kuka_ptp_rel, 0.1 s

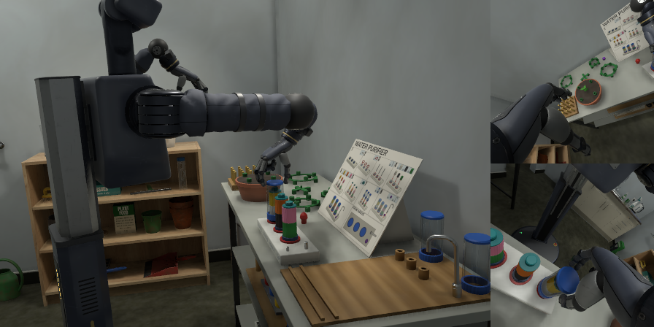R joints 87 14 -98 65 127 -92 -109, 496 -28 168, 0 1 -100, -93 36 1, 59, tips 15 10 124, 23 84 125, 6 83 125, -10 40 66, -22 39 60. L joints 94 89 -54 120 96 -90 23, 403 378 426, 0 0 -100, -98 18 0, 96, tips 15 12 123, 21 -106 124, 4 -106 125, -13 -107 122, -28 -104 102. Torso joints 712. Base. Camera -261 -1140 502, 50 85 -20, 86 -51 -5

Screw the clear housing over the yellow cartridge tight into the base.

R: PTP_REL {A1 0.70, A2 -1.62, A3 -1.12, A4 -0.99, A5 -0.84, A6 -2.34, A7 -5.41}
R: GRIP(58.8)
L: PTP_REL {A1 0.14, A2 -0.18, A3 0.12, A4 -0.08, A5 0.03, A6 -0.28, A7 0.09}
SET_torso({t1 -1.1})
